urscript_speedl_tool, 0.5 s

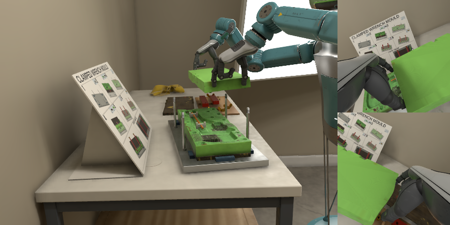R 154 141 1300, 3 95 -32, -100 3 0, 52, tips 8 1 124, 15 93 126, 6 44 74. L 181 141 939, -3 95 31, 99 -2 16, 53, tips 7 -1 124, 15 -94 125, 6 -44 75. Base. Camera 1136, -1 24 97, 100 5 0

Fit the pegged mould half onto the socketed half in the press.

speedl(in_tool([0.181, 0.055, 0.071, 0.01, -0.01, -0.01]), a=5) # right
rq_move(155) # right
set_thumb([0.000, 0.000, 0.000]) # right
set_index([0.000, 0.000, 0.000]) # right
set_middle([0.000, 0.000, 0.000]) # right
speedl(in_tool([-0.174, -0.079, -0.061, 0.01, 0.00, -0.01]), a=5) # left
rq_move(155) # left
set_thumb([0.000, 0.000, 0.000]) # left
set_index([0.000, 0.005, 0.001]) # left
set_middle([0.000, 0.000, 0.000]) # left
set_base([0.000, 0.000, 0.000])
